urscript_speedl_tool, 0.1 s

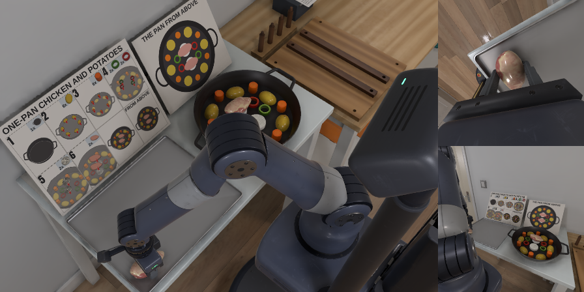R -173 1191 439, 0 100 0, -64 0 77, 54. Base. Camera 2072, 1 83 56, 100 -1 0

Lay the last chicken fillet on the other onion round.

speedl(in_tool([-0.001, -0.002, -0.025, -0.02, 0.02, 0.00]), a=5)
rq_move(136)
set_base([0.000, 0.000, 0.00])
